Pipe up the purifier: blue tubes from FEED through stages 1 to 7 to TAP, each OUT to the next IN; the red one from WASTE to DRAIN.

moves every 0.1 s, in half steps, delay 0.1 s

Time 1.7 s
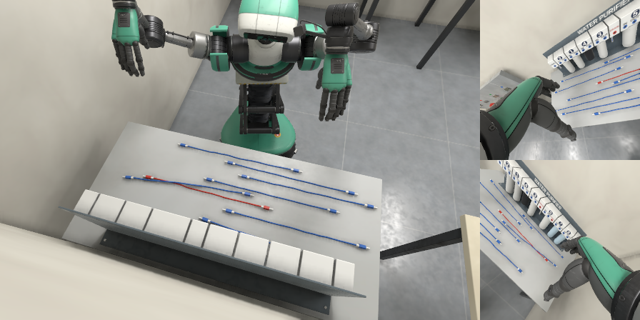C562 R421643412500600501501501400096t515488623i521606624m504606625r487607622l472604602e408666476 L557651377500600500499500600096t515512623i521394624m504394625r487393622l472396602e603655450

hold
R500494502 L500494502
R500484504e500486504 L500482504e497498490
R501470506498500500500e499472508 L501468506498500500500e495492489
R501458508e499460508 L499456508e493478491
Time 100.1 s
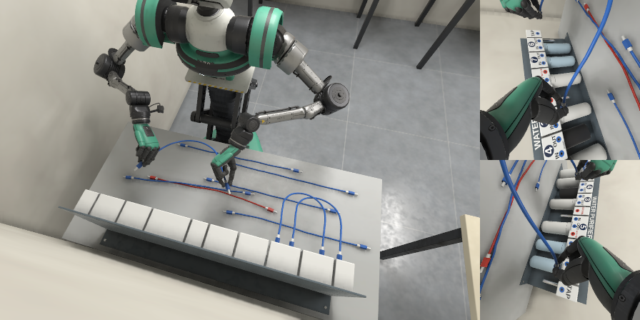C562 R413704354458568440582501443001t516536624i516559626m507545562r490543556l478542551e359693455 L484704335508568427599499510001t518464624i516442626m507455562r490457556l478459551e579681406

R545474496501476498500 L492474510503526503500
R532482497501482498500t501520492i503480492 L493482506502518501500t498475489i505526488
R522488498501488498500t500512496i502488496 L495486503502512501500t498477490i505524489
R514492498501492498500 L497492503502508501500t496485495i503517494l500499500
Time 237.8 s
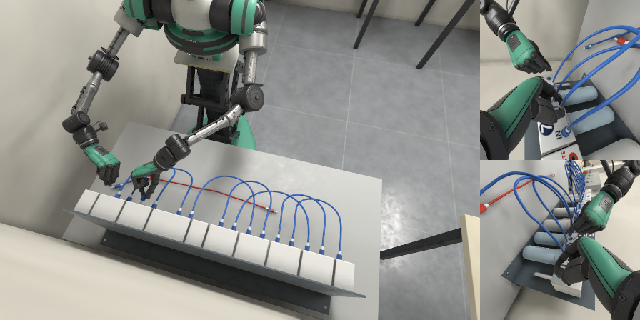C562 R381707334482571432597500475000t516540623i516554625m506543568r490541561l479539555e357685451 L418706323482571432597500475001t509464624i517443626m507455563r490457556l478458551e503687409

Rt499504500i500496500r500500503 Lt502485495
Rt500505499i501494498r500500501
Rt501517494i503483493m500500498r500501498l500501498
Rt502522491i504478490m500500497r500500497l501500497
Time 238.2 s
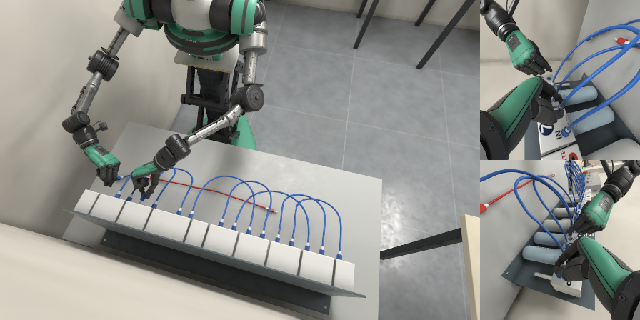C562 R381707334482571432597500475000t515541624i517552626m506544574r490540566l479539560e357685451 L418706323482571432597500475000t506463624i517443626m507455563r490457556l478458551e503687409

Rt501513495i502487495m500500497r500500497l501500497
Rt501503499i500497499m500500497r500500497l501500497
Rt501502499m500500497r500500497
Ri500497499m500500497r500500497l500500498
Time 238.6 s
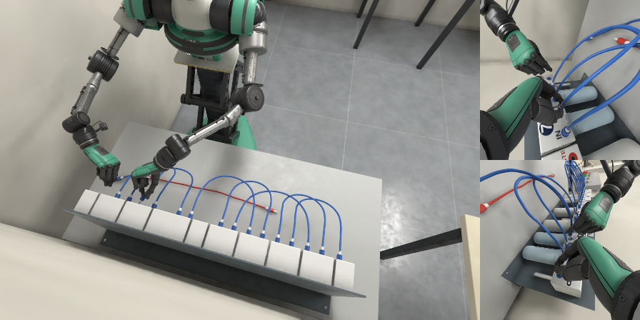C562 R381707334482571432597500475000t514542624i517552626m506544570r490540562l479539556e357685451 L418706323482571432597500475000t505463623i517443626m507455563r490457556l478458551e503687409

Rm500500497r500501498l500501499
Rm500500499 Lt505487497
Ri501497499r500501500l500501500 L500500502498496500500t505489497i501513495
L499504502494488501500t506490498i501511496
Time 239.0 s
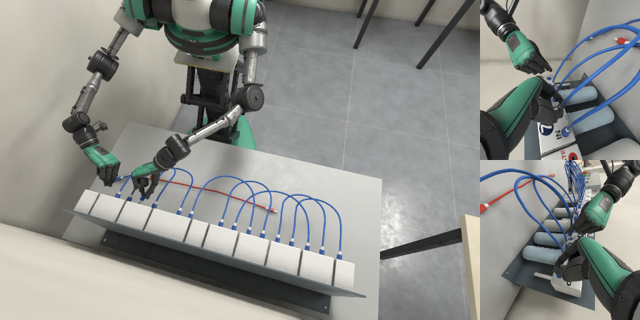C562 R381707334482571432597500475000t514541624i517553626m506544567r490541560l479540554e357685451 L418706323482571431597500475000t505463624i517443626m507455563r490457556l478458551e503687409

Rm500500501 L499506504490484502500t506490498
L499506504490484502500t506490498i501509497
L500504502492488502500
Li500508497m500500501r500501501l500500501
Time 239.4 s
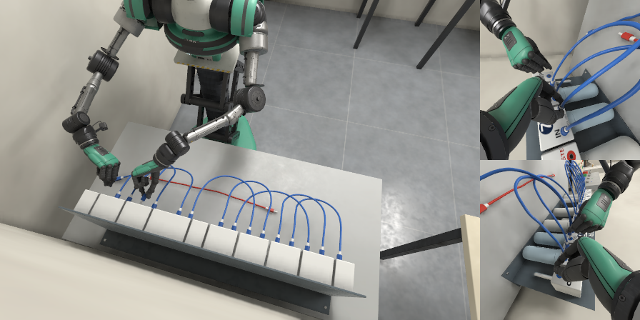C562 R381707334482571432597500475000t515541624i517553626m506544568r490541560l479540554e357685451 L418707324489566426599500486001t507465624i517443626m507455563r490457556l478458551e505691411

L500500500t505490497
hold
Lt504490498m500500501r500500501l501501501
hold
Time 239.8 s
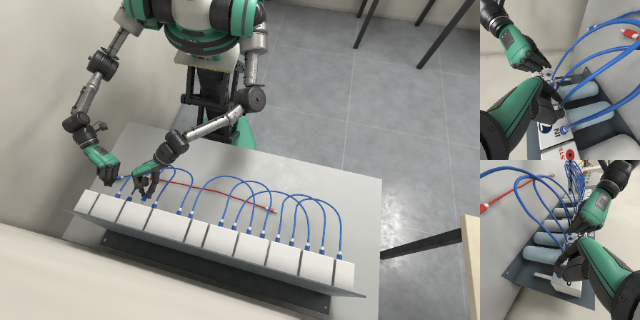C562 R381707334482571432597500475000t515541624i517553626m506544568r490541560l479540554e357685451 L418707324490566425599500486001t508465624i516442626m507455564r490458557l478458552e505691411

Lt504490498m500500501
hold
hold
Rt500503499
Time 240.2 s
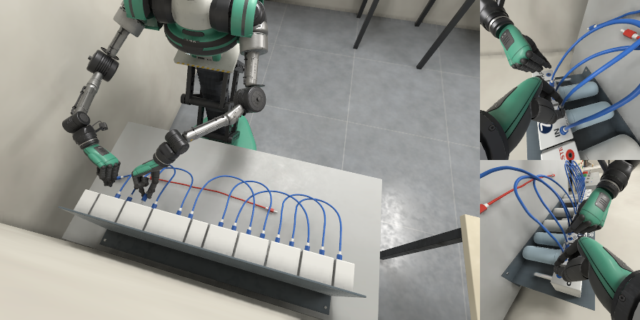C562 R381707334482571432597500475000t515541624i517553626m506544568r490541560l479540554e357685451 L418707324490566425599500486002t509465625i516442626m507455564r490457558l478459552e505691411

hold
hold
L500498498
L499498496
L497498495500498500500
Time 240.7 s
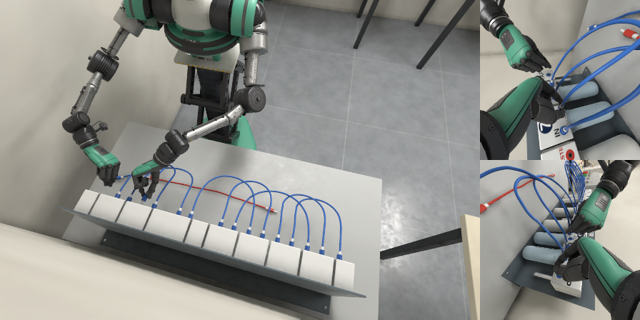C562 R381707334482571432597500475000t514541624i517553626m506544568r490541560l479540554e357685451 L418707323490566425599500486002t509465625i516442626m507455564r490457558l478459552e504690411

L496498493
L496498491
L497498488
L497500488
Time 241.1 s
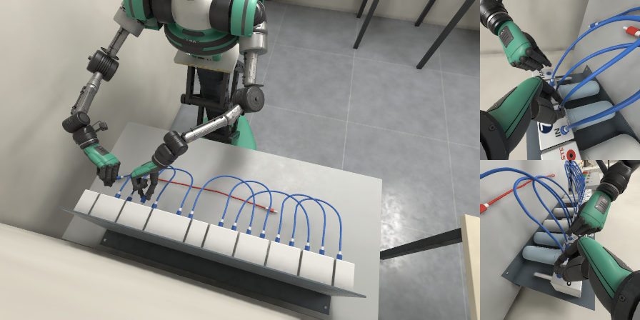C562 R381707334482571432597500475000t514541624i517553626m506544568r490541560l479540554e357685451 L417707322490566425599500487002t509465625i516442626m507455564r490457558l478459552e503689410

L498500490
L499500494
Lt502488497i502510497
Lt501487496i502512496r500500499
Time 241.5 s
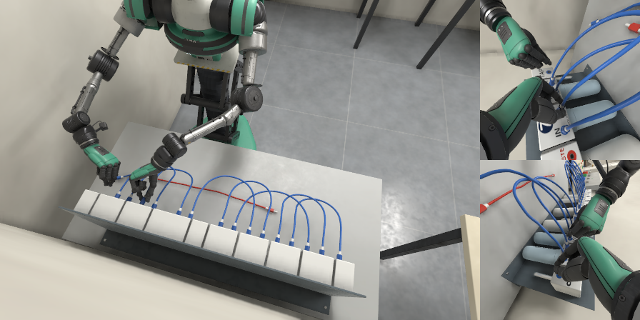C562 R381706334482571431597500475000t514541624i517553626m506544568r490541560l479540554e357685451 L417707320490566425599500487002t510465625i516442626m507455564r490457558l478459552e502689410

Lt500485495i502513495m500500499l500499499
Lt500484495i502514495
Lt500483494i502516494r500499499
Lt500482494m500500499
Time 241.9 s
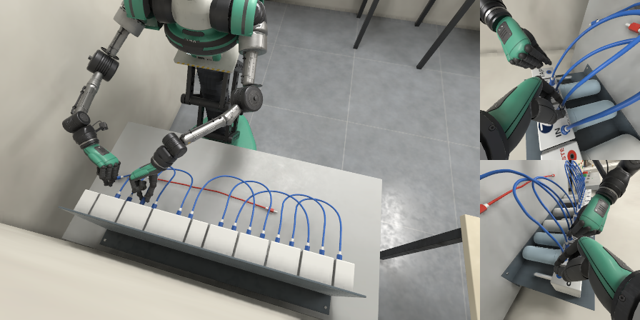C562 R381706334482571431597500475000t514541624i517553626m506544568r490541560l479540554e357685451 L417707320490566425599500487001t509465625i516443625m507455564r490458557l478458551e502689410

hold
L499500496t500480493i503518493
L500500492500504500500t500477491i504521491
L499500486500506500500
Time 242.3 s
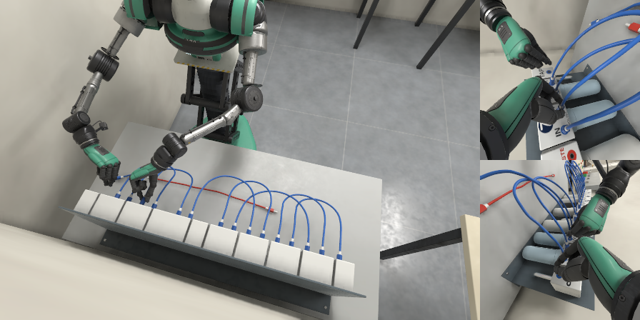C562 R381706334482571431597500475000t514541624i517553626m506544568r490541560l479540554e357685451 L417707320490566425599500487000t507465624i516444625m507455563r490457556l478458551e502688410

Ri500497499 L498498484500506500500
L496500483500506500500
L495500487500506500500
Rt501502498
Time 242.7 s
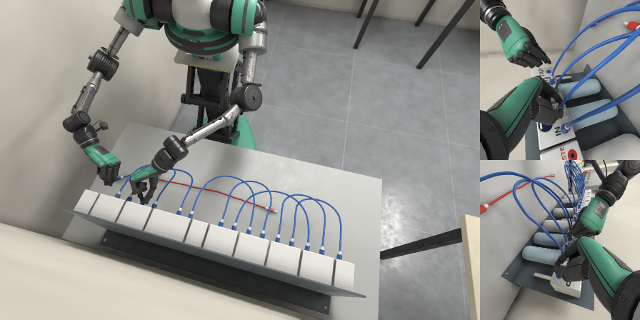C562 R382706334482571431597500475000t514541624i517553626m506544568r490541560l479540554e357685451 L417707319487566426599500483000t504465624i516445625m507455563r490457556l478458551e501687409

hold
hold
hold
L497500497t502483495i502514495
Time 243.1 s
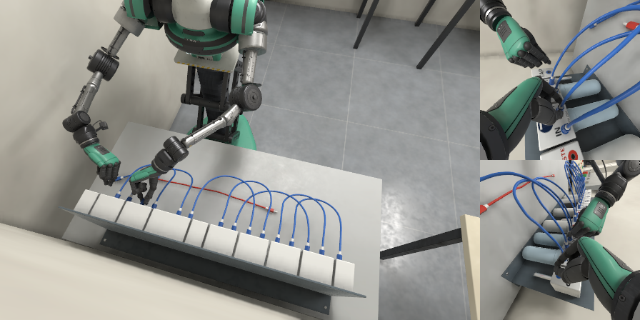C562 R382706334482571431597500475000t515540623i517552625m506544568r490541560l479540554e357685451 L417707319487566426598500483000t504465624i517445625m507455563r490457556l478458551e500687409

L498500500t501494499i501505499
L499500502t500501500i500499500
L499498504t501501500
Rt501504499 L501498504t500501499i499498499
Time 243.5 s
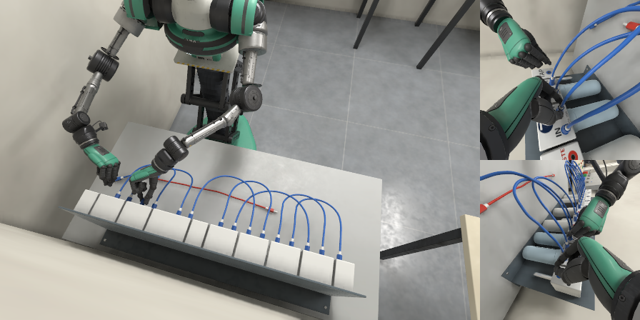C562 R381707333482571432597500475000t515540623i517552625m506544568r490541560l479540554e357685451 L417707319487566426598500482002t504467624i517444625m507455563r490457556l478458551e501687409

L501498504t501502500i500498500
Lt502505500i499494500m500500502r500501501l500501501
Lt507510500i499487500r500500503l500500503
Lt508508500i499489500m500501507r500501504l500501504
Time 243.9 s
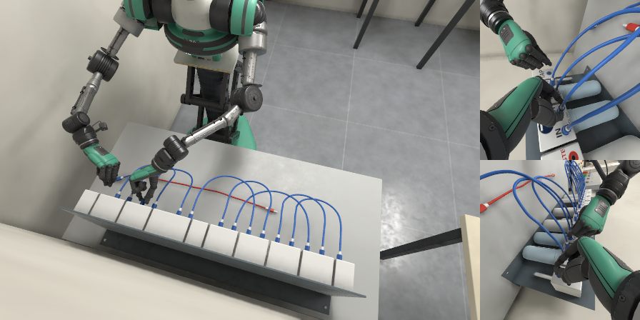C562 R381707334482571432597500475000t515541623i517552626m506544568r490541560l479540554e357685451 L417707320486566426598500482008t505470624i516439625m507455564r490457557l478459552e502688409

Lt507505500m500501504
L501500504492502502500t505501500m499500506r500503504l501503504
L504500509484504504500m499500505r500502504l501502503
L505502513479506505500m500500505r500501504l501501503
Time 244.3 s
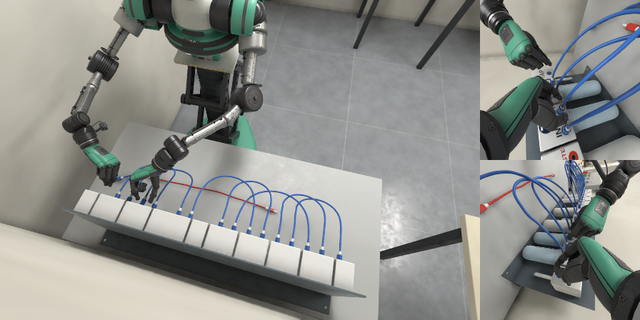C562 R381707334482571432597500475000t515541623i517552626m506544568r490541560l479540554e357685451 L417707320485563424598500481019t514477624i515430625m506456570r490459562l478461557e504690410

L504502516475508506500t501498500i500502500m500500503r500500503l500500502
L504504517473508507500t501496501i500504500
L504504517473508507500
L505504513475506506500t500497500i500504500
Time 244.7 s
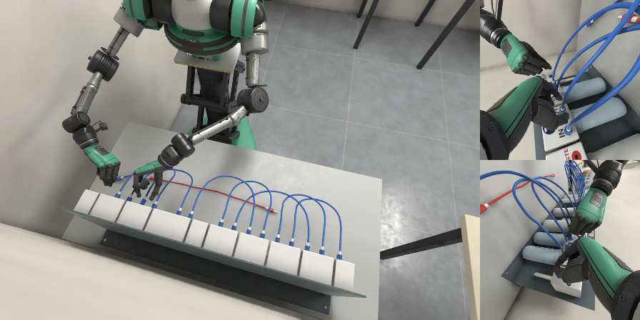C562 R381707334482571432597500475000t515541623i517552626m506544568r490541560l479540554e357685451 L418707323479548415597501476015t515474624i516432625m506456574r490460566l478461559e510696415

L504502509481506505500t500497499i500503499
L501500506488504503500t501491498i501509498m500500498r500500498l501499499
Lt500499500i500501500m500500501r500500501l501500500
L500500500t500494499i500506499m500500499r500500499l500500499
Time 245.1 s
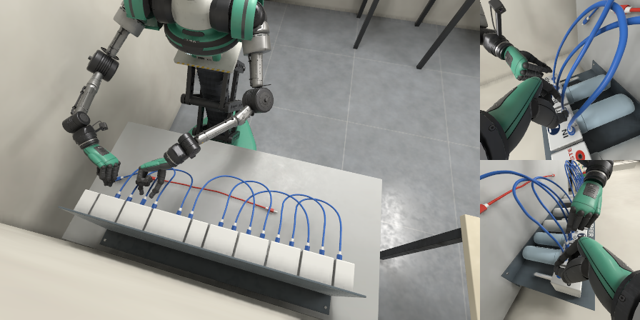C562 R381707334482571432597500475000t515541623i517552626m506544568r490541560l479540554e357685451 L418707325474538411596500473006t516468623i516439624m506456573r490460565l479461559e513698416

Lt499504501i499497501m500500501r500500501l500500501
Li499497501
hold
hold
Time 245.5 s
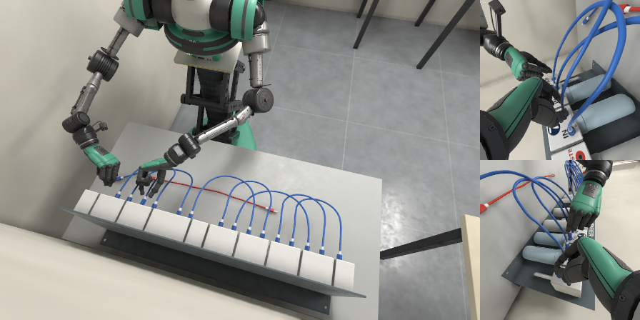C562 R381707334482571432597500475000t515541623i517552626m506544568r490541560l479540554e357685451 L418707324474537411596500473009t515470624i515436625m506456574r490460566l479461560e513698416

L500498500t500495500i500505500
L500496500
Lt500495500i501505500
Lt500496500i501505500
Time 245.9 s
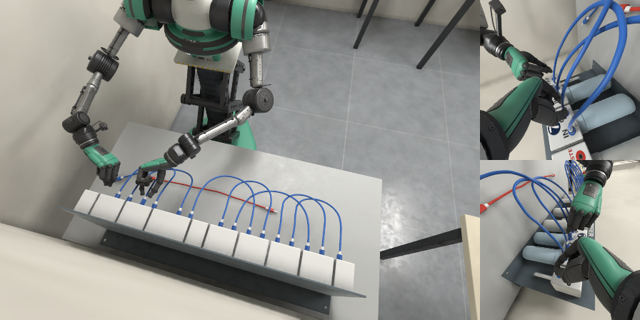C562 R381707334482571432597500475000t515541623i517552626m506544568r490541560l479540554e357685451 L418707324475538411596500473002t515466624i516441626m506456574r490460566l479461560e513698416

Lt500496500i501505500
Lt500496500i500505500
Rt500503499 Lt500496500i500505500
Lt500495500i501506500
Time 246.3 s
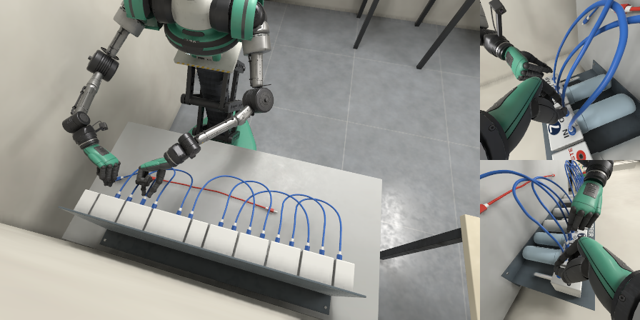C562 R381707334482571432597500475000t515541623i517552626m506544568r490541560l479540554e357685451 L418707324474538411596500473000t515464625i516445626m506456574r490460566l479461560e513698416

Lt500493500i501507499
L500500498t500492499i501507498
L499500494t500488496i501512496
L497498488t502473488i505526488m500500497r500500498l500500498
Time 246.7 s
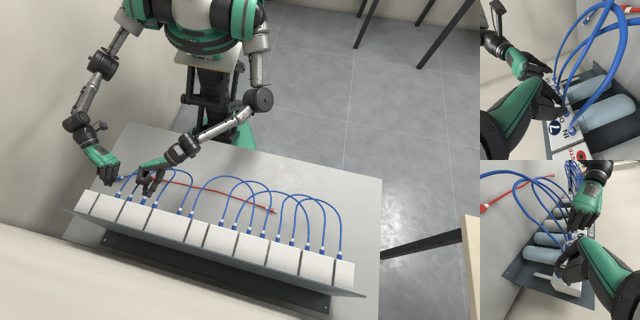C562 R381706334482571431597500475000t514541623i517552626m506544568r490541560l479540554e357685451 L418707325474538411596500473000t515463626i516446626m506456574r490460566l479461560e513698416

L498498484t505460479i508538478r500500497
L497498480t505457477i509540475m500500497l501500497
L496498476m500500497r500500497
L495498472t504462481i507537479m500500497r500500497l501499497
